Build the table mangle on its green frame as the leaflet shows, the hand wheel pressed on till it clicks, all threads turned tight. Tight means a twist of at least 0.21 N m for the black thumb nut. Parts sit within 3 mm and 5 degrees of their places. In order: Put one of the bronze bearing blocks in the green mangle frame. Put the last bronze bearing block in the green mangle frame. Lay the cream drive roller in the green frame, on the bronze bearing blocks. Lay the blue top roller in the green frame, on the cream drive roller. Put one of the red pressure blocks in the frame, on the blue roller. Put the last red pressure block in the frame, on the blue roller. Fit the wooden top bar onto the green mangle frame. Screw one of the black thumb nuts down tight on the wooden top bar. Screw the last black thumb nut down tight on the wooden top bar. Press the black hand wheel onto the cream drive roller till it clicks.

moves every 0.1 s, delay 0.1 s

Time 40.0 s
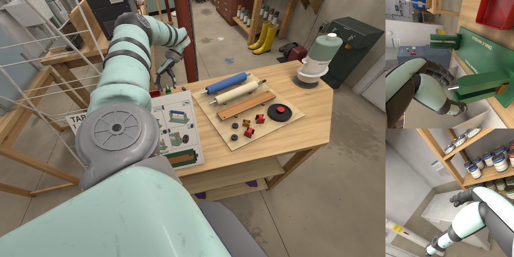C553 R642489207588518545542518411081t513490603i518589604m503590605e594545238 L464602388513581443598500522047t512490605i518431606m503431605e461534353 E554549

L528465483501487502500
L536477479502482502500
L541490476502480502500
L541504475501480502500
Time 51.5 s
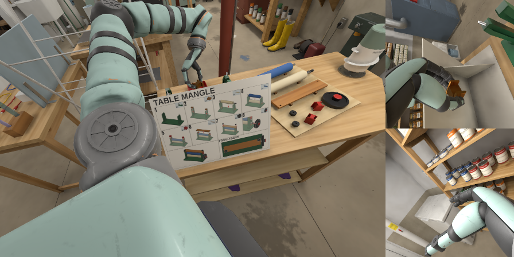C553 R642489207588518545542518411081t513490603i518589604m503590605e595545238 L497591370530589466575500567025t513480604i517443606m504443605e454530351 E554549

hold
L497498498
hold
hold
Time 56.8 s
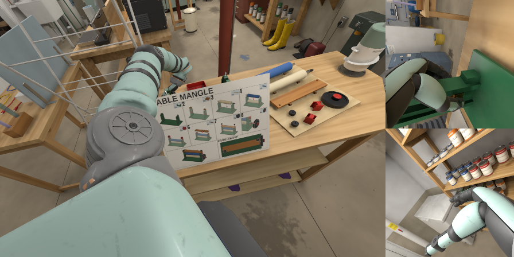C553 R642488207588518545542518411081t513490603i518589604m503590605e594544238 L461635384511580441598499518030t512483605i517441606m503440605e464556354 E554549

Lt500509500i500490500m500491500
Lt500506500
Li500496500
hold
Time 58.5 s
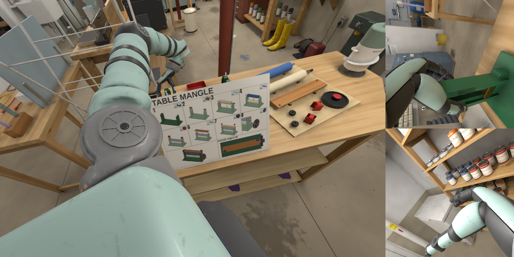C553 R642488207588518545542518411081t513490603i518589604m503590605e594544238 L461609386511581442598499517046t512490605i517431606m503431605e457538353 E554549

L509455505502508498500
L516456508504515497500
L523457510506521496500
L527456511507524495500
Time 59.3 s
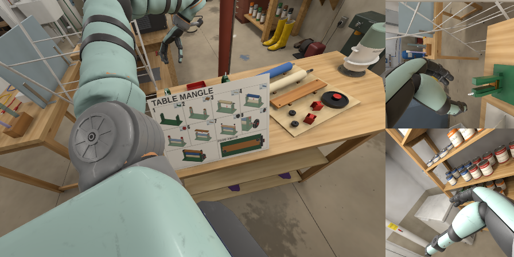C553 R642489207588518545542518411081t513490603i518589604m503590605e594544238 L479572396492590457590488458046t512490605i517431606m503431605e457518347 E554549

L527465506508526494500
L526471504508525494500
L525477502509525494500
L525482500509526494500
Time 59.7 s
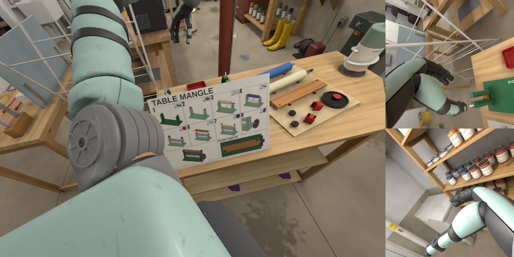C553 R642489207588518545542518411081t513490603i518589604m503590605e594544238 L490560400487595471569488429046t512490605i517431606m503431605e454514345 E554549

L525486498508526494500
L524490496508525494500
L523493495508525494500
L523495494508525494500
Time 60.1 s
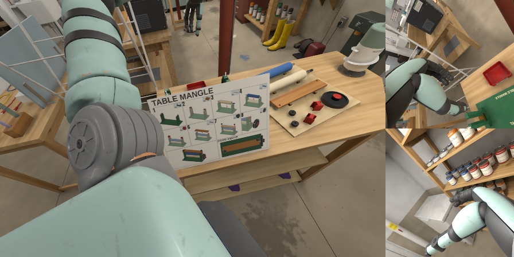C553 R642488207588518545542518411081t513490603i518589604m503590605e594544238 L502555400488599491530495405046t512490605i517431606m503431605e449516344 E554549

L523497493508525493500
L523499491509526493500
L522499489509526494500
L521499486508526494500
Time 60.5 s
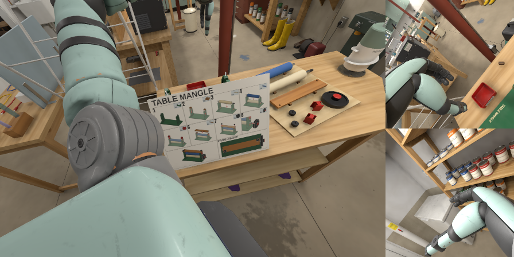C553 R642488207588518545542518411081t513490603i518589604m503590605e594544238 L512555398496600506496506400046t512490605i517431606m503431605e442519343 E554549

L521500484507526493500
L520501481508525493500
L520501478508525494500
L519502475508526494500
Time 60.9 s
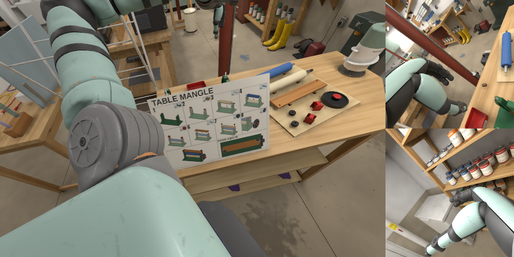C553 R642488207588518545542518411081t513490603i518589604m503590605e594544238 L522556391509598518459521411046t512490605i517431606m503431605e435523341 E554549

L518502473507526494500
L516503473506523494500
L513503474506520495500
L510502478505516496500
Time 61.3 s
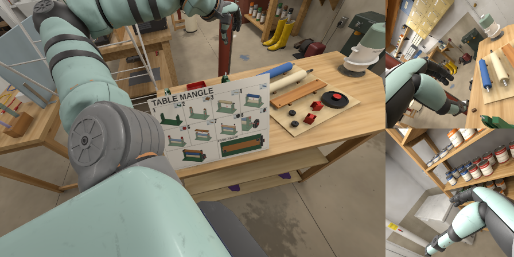C553 R642488207588518545542518411081t513490603i518589604m503590605e594544238 L531557380525594523432534435046t512490605i517431606m503431605e430526339 E554549

L507501484503511497500
L503500491
L500499496500502500500
L500499498
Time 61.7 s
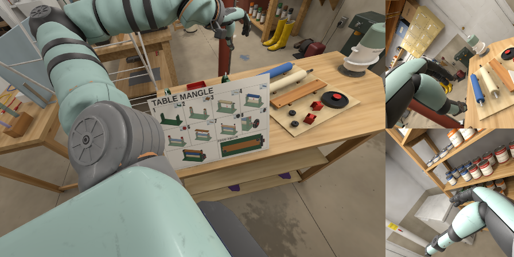C553 R642488207588518545542518411081t513490603i518589604m503590605e594544238 L533557374531592523425539446046t512490605i517431606m503431605e429527338 E554549

hold
hold
B500499504
B501498510
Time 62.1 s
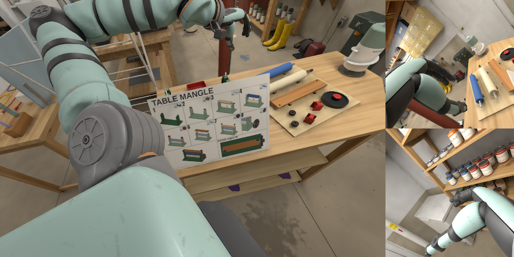C553 R642488207588518545542518411081t513490603i518589604m503590605e594544238 L533558374531592523425539446046t512490605i517431606m503431605e429527338 E554549

B503496517
B504494524
B504492532
B505491538
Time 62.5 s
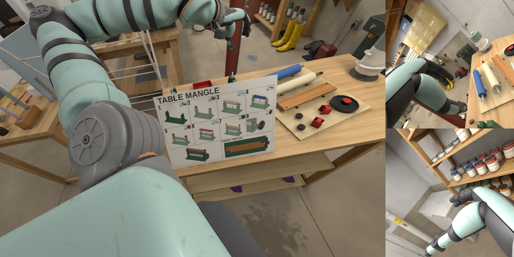C553 R642489207588518545542518411081t513490603i518589604m503590605e594544238 L534558374531592523425539446046t512490605i517431606m503431605e429527338 E554549

B506490544
B507489550
B508487556
B509486561
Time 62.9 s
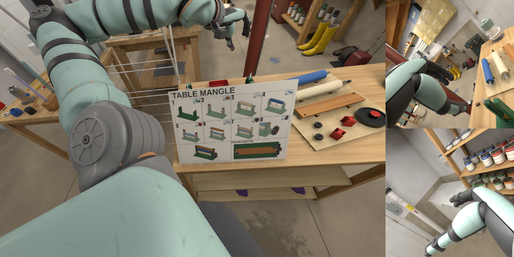C553 R642488207588518545542518411081t513490603i518589604m503590605e594544238 L533558374532592523425539446046t512490605i517431606m503431605e429527338 E554549

B509485565
B510484569
B510483573
B511482577
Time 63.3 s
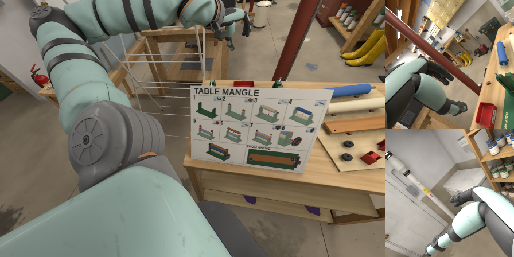C553 R642489207588518545542518411081t513490603i518589604m503590605e594544238 L533558374531592523425539446046t512490605i517431606m503431605e429527338 E554549

B512482579
B512482580
B512481582
B512481582
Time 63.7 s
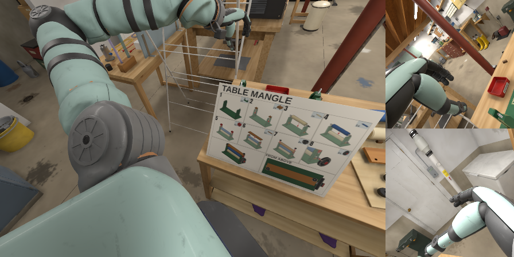C553 R642489207588518545542518411081t513490603i518589604m503590605e593544235 L533558375531592523425539446046t512490605i517431606m503431605e432527341 E554549

B512481582
B512482581
B512482580
B511482579
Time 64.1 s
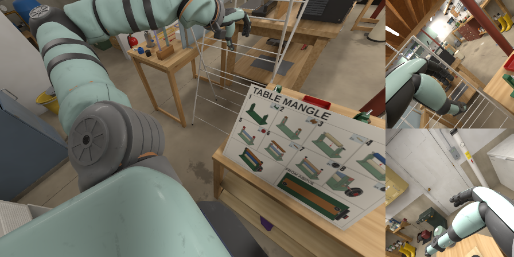C553 R642488207588518545542518411081t513490603i518589604m503590605e594544238 L533558375531592523425539446046t512490605i517431606m503431605e429527338 E554549

B511483576
B510483572
B510484568
B509485564
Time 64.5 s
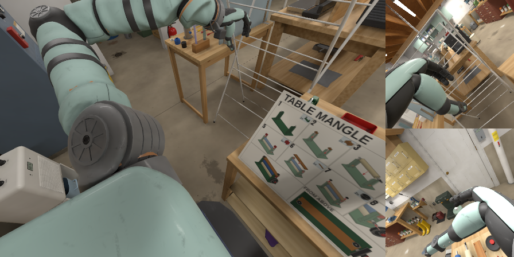C553 R642488207588518545542518411081t513490603i518589604m503590605e593544236 L533558375531592523425539446046t512490605i517431606m503431605e431527340 E554549

B508486560
B508487555
B507489549
B506491542
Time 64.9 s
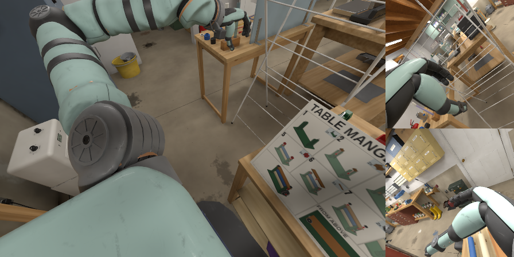C553 R642489207588518545542518411081t513490603i518589604m503590605e593544237 L533558375531592523425539446046t512490605i517431606m503431605e430527339 E554549

B505492536
B504493530
B503494523
B502496515
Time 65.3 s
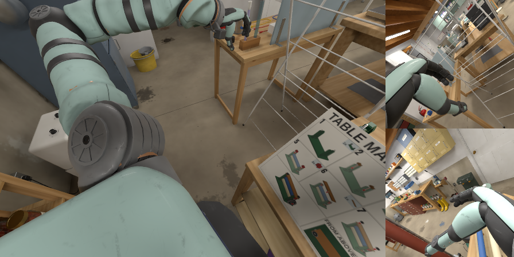C553 R642488207588518545542518411081t513490603i518589604m503590605e594544238 L533558374531592523425539446046t512490605i517431606m503431605e429527338 E554549

B501498508
hold
hold
hold
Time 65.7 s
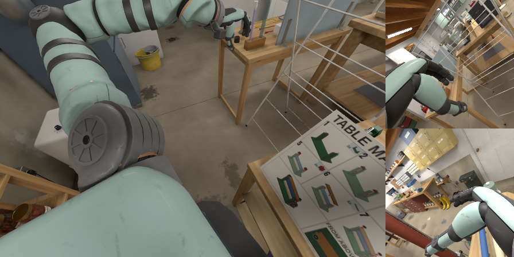C553 R642488207588518545542518411081t513490603i518589604m503590605e594544238 L533558374531592523425539446046t512490605i517431606m503431605e429527338 E554549

hold
hold
E495499
E478497
E451493
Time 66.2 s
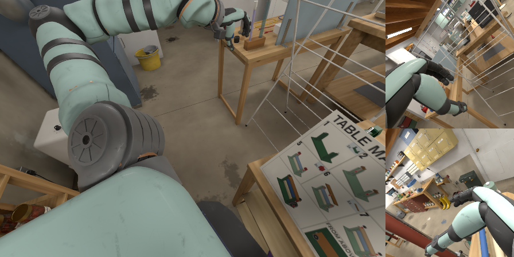C553 R642489211586518547544518412081t513490603i518589604m503590605e593544241 L529558375531592524427539444046t512490605i517431606m503431605e426527336 E553549

E419489
E390485
E367482
E351480
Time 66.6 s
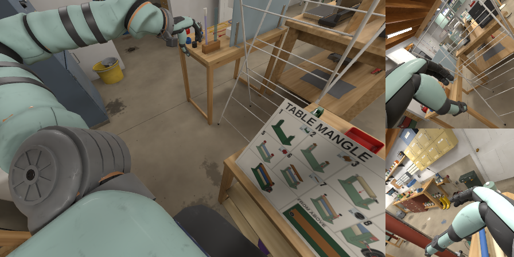C553 R641489259565518574572518433081t513490603i518589604m503590605e585544270 L479558375521592533450539423046t512490605i517431606m503431605e395527302 E533546

E344479
E346480
E356481
E375483
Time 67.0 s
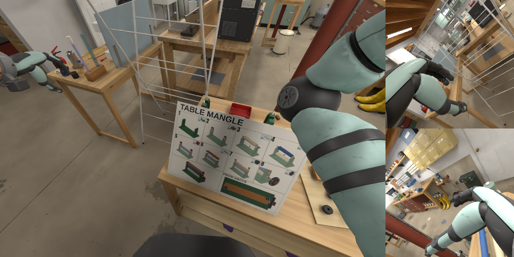C549 R593489336505518598598518492081t513490603i518589604m503590605e543545310 L394559326496592539509539408046t512490605i517431606m503431605e373528218 E494541

E401487
E434491
hold
hold
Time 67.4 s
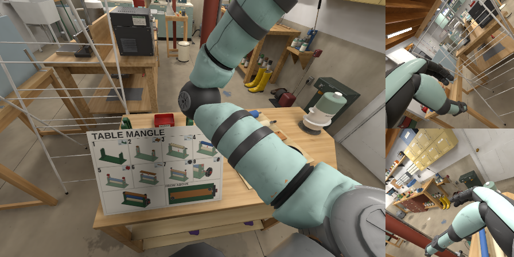C545 R541491363464518592593518533081t513490603i518589604m503590605e506547318 L364560272481592533546539420046t512490605i517431606m503431605e390529164 E470537

hold
hold
hold
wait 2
R499493503502499495500t500505501i500495501m500495500
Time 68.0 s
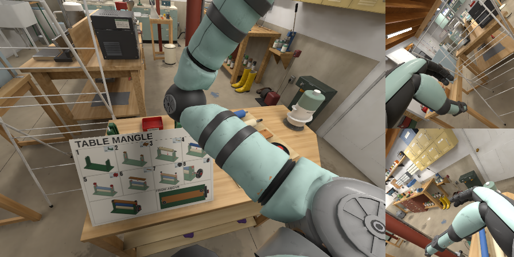C544 R539491363462518591592518534081t513490603i518589604m503590605e504547318 L363560269480592533547539421046t512490605i517431606m503431605e391529162 E469537

R496486508504498490500t500510501i500490501m500489500
R494481512505497485500t500507502i500495501m500496500
R492477515507495481500t500522502i500487502m500492500
R487478518507494478500t500503500i500497500m500497500
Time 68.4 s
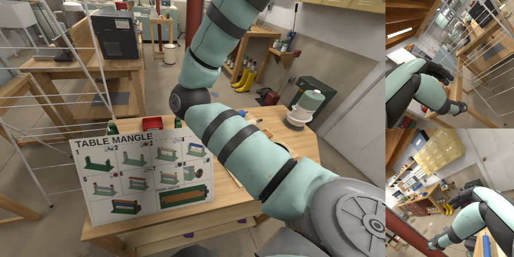C544 R536485368463519591592499538072t513497605i518581606m503582605e510547323 L363560269480592533547539421046t512490605i517431606m503431605e391529162 E469537

R484481520507493476500t500499499m500496500e525508516
R481487522506493474500t500494499i500503499m500499500e528511516
R479494523505492474500t501515499i500491500m500492499e527512514
R478502524504491474500t500499499i500501499m500499500
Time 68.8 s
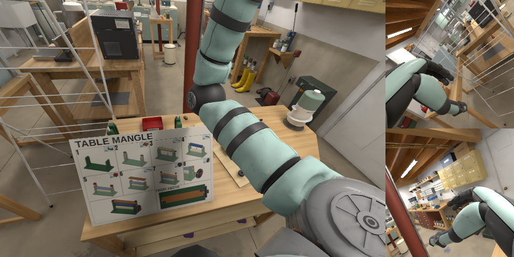C544 R527478377462526589581462545064t513501605i518578606m503578605e521550329 L363560269480592533547539421046t512490605i517431606m503431605e391529162 E469537

R477509525503491474500t500509500i500493500m500496500
R477516526501491474500t500491499i500506499m500504500
R478522525499491474500i500504500m500503500
R481530525498490475500e526518506
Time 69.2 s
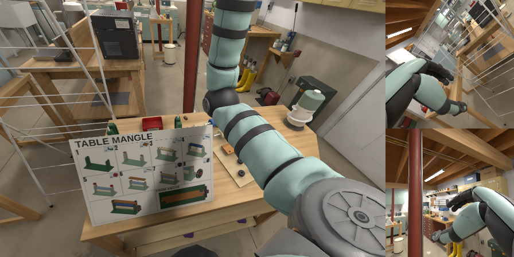C544 R516486390465541584549432554060t513504605i518576605m503577605e530557332 L363560269480592533547539421046t512490605i517431606m503431605e391529162 E469537

R483536524497490476500
R487541523496490478500
R491544521495491479500
R495545519494492481500
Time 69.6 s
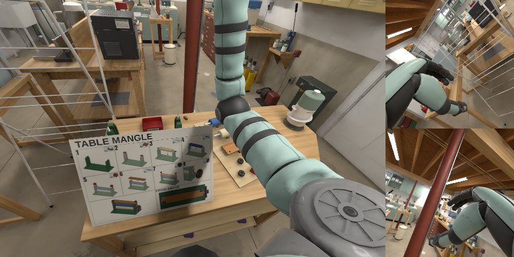C544 R510502399470555578520424562065t513501604i518578606m503578605e540565334 L363560269480592533547539421046t512490605i517431606m503431605e391529162 E469537

R498546517493492483500
R502547515493493485500e522517498
R504547513493493486500
R508547511492494486500
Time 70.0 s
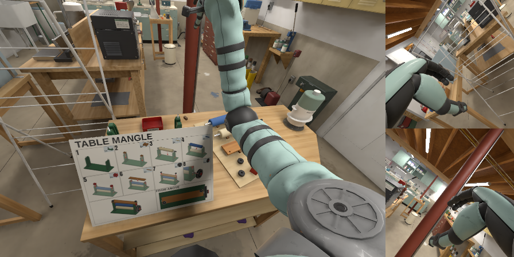C544 R509527407479571567490430571065t513501604i518578606m503578605e549573333 L363560269480592533547539421046t512490605i517431606m503431605e391529162 E469537

R511548509492494487500
R513548508492495489500
R515547507492495490500
R518545505492496490500
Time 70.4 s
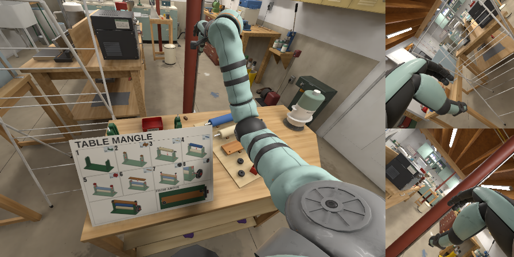C544 R514546410487580558474441576065t513501604i518578606m503578605e558581330 L363560269480592533547539421046t512490605i517431606m503431605e391529162 E469537

R520545504492496490500
R522545502492497491500
R524544501492497492500
R526542500492497492500
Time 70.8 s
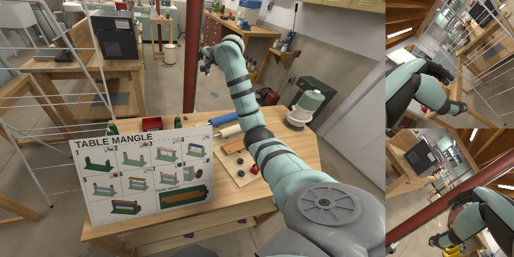C544 R523567412496588547462455581065t513501604i518578606m503578605e566587326 L363560269480592533547539421046t512490605i517431606m503431605e391529162 E469537

R527542499492498493500
R529540497492499493500
R531539496492499493500
R532538496492500494500
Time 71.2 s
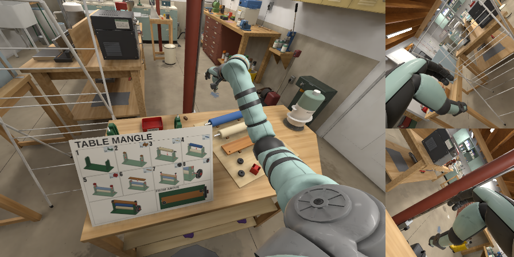C544 R537589411506593535455471584065t513501604i518578606m503578605e575592321 L363560270480592533547539421046t512490605i517431606m503431605e391529162 E469537

R533537495493500495500
R535536493493500495500
R536535492493501494500
R536533491494501494500
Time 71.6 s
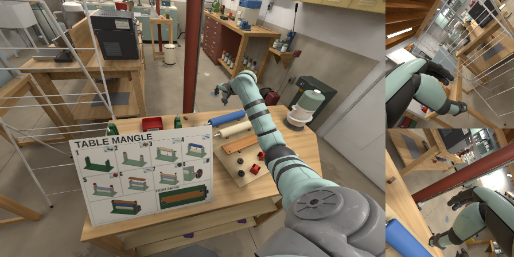C544 R552606408514596525453485587065t513501604i518578606m503578605e583596315 L363560270480592533547539421046t512490605i517431606m503431605e391529162 E469537

R537531490494501495500
R538531490494502495500
R537530490495502495500
R532524491495501496500
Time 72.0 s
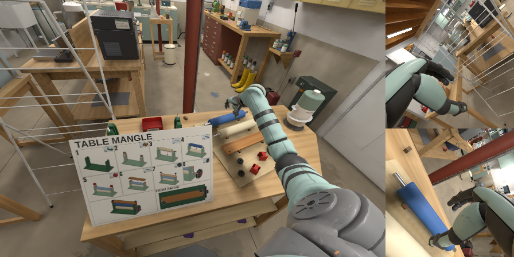C544 R569621404522596516454496589065t513501604i518578606m503578605e591598309 L363560270480592533547539421046t512490605i517431606m503431605e390529162 E469537

R524517493496501497500
R513509495
hold
hold
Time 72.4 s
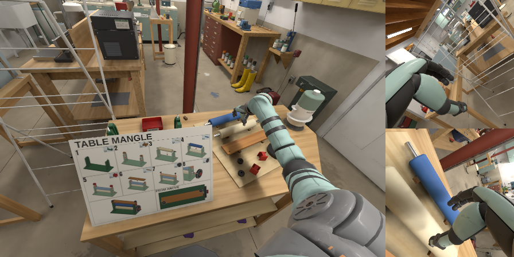C544 R576626402524596513455500589065t513501604i518578606m503578605e593598307 L363560270480592533547539421046t512490605i517431606m503431605e390529163 E469537

hold
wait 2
R500497499
hold
hold
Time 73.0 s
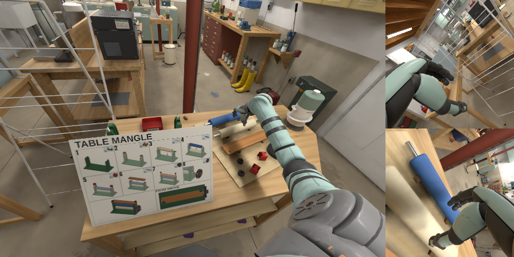C544 R576626402525596512455500589065t513501604i518578606m503578605e593598307 L363560270480592533547539421046t512490605i517431606m503431605e390529163 E469537

R500498499
hold
R500500499
R502508499
R503518499
R504521499
